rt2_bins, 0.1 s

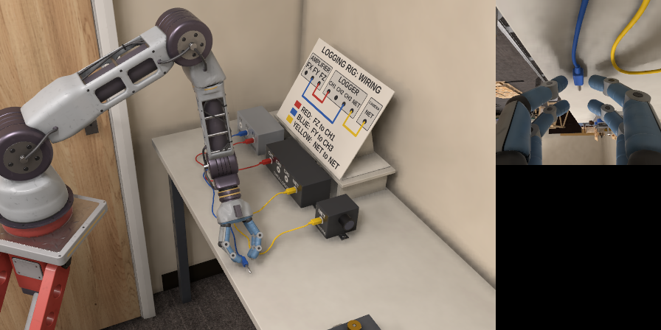R 383 -442 35, -49 -40 -78, 62 -78 1, 25, tips 19 -21 147, 18 21 147, -18 20 147, -18 -20 147. Base. Camera -672 -779 1098, 78 24 -57, 30 -96 0

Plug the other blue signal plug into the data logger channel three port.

0 128 128 125 128 128 128 204 128 128 128 128 128 128 128 128 128 128 128 128 128 128 128
